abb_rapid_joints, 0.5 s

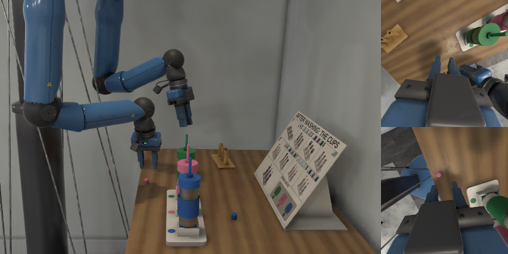R joints -49 -14 104 11 -77 -47, 256 52 91, 0 29 -96, 100 8 3, 37. L joints -17 -14 131 0 -102 -8, 370 125 232, 24 -8 -97, -42 -91 -3, 21. Torso joints 817. Base. Camera 607 -1188 586, -16 95 -27, 98 17 3
T_ROB_R: MoveAbsJ [-49.2,-13.8,104.1,11.2,-77.2,-46.7], vmax, fine, tool0;
T_ROB_R: g_MoveTo 36.9;
T_ROB_L: MoveAbsJ [-17.1,-14.3,130.7,0.2,-101.8,-8.1], vmax, fine, tool0;
T_ROB_L: g_MoveTo 20.8;
Set_torso [817.5];
Set_base [0.0,0.0,0.0];

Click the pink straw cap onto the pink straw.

T_ROB_R: MoveAbsJ [-52.2,-9.8,94.0,13.7,-73.2,-53.5], vmax, fine, tool0;
Set_base [-0.1,0.0,0.0];
